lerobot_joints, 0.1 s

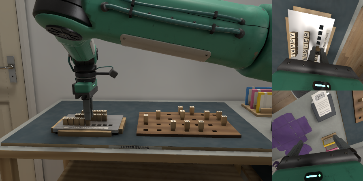R joints 106 8 -87 81 -75 97 -106, 574 64 246, 0 0 -100, 0 100 0, 110. L joints 52 111 -72 86 105 -73 79, 294 798 69, 1 -1 -100, -97 -24 -1, 16. Torso joints 576. Base. Camera -357 418 320, 93 30 -22, 30 -95 -1
{"right_j1.pos": 105.9, "right_j2.pos": 8.1, "right_j3.pos": -87.4, "right_j4.pos": 81.1, "right_j5.pos": -75.1, "right_j6.pos": 97.0, "right_j7.pos": -105.7, "right_grip.pos": 100, "left_j1.pos": 51.9, "left_j2.pos": 111.3, "left_j3.pos": -71.6, "left_j4.pos": 86.3, "left_j5.pos": 105.3, "left_j6.pos": -73.1, "left_j7.pos": 78.9, "left_grip.pos": 14, "t1.pos": 576.2, "forward.pos": 0.0, "left.pos": 0.0, "turn_left.pos": 0.0}

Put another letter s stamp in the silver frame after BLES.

{"right_j1.pos": 105.9, "right_j2.pos": 8.1, "right_j3.pos": -87.4, "right_j4.pos": 81.1, "right_j5.pos": -75.1, "right_j6.pos": 97.0, "right_j7.pos": -105.7, "right_grip.pos": 100, "left_j1.pos": 51.7, "left_j2.pos": 110.8, "left_j3.pos": -73.1, "left_j4.pos": 86.3, "left_j5.pos": 105.4, "left_j6.pos": -71.3, "left_j7.pos": 78.9, "left_grip.pos": 0, "t1.pos": 576.2, "forward.pos": 0.0, "left.pos": 0.0, "turn_left.pos": 0.0}
